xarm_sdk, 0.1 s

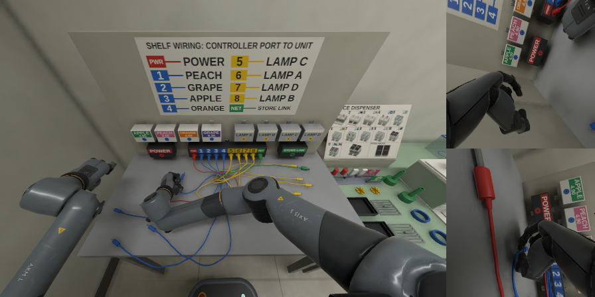R 525 194 5, 45 -45 -77, 83 54 17, 0, tips 15 36 107, 25 55 107, 6 43 69, -13 42 62. L 460 439 162, 29 52 -81, -95 26 -18, 16, tips 18 -24 108, 26 -69 109, 6 -44 75, -13 -41 67. Base. Camera 132 -2 621, 71 -2 -70, -3 -100 0
right.set_servo_cartesian([525.0, 193.6, 5.0, 167.4, 38.1, 115.2])
right.set_gripper_position(0)
right.move_thumb(15.5, 36.2, 106.6)
right.move_index(24.7, 55.4, 107.1)
right.move_middle(5.6, 42.8, 69.5)
right.move_ring(-13.3, 41.8, 62.0)
left.set_servo_cartesian([459.8, 438.7, 162.3, -167.7, 34.4, -98.0])
left.set_gripper_position(141)
left.move_thumb(17.5, -24.0, 107.7)
left.move_index(26.0, -69.0, 109.1)
left.move_middle(5.6, -43.9, 75.0)
left.move_ring(-13.1, -40.6, 66.8)
base.move(0.0, 0.0, 0.0)

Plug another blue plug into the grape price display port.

right.set_servo_cartesian([524.9, 193.5, 5.3, 167.3, 38.1, 115.1])
right.set_gripper_position(179)
right.move_thumb(17.8, 21.8, 109.2)
right.move_index(26.2, 71.0, 108.7)
right.move_middle(5.6, 44.2, 74.2)
right.move_ring(-13.5, 40.2, 66.6)
left.set_servo_cartesian([459.8, 438.7, 162.4, -167.7, 34.4, -98.0])
left.set_gripper_position(143)
left.move_thumb(17.7, -24.1, 107.7)
left.move_index(26.1, -68.9, 109.2)
left.move_middle(5.6, -43.9, 75.4)
left.move_ring(-13.3, -41.0, 66.4)
